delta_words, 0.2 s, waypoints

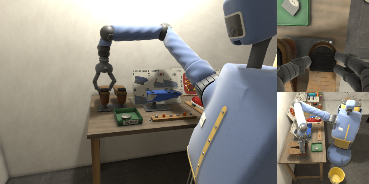R -217 276 936, -1 100 -1, -97 -1 -26, 48, tips 0 -36 175, 15 34 178, -15 35 178. Base. Camera 1235, 2 30 96, 100 -5 0

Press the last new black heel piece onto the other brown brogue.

R up 3 tipaway 0 close 15t500541483i500467489m500466489 B500500500
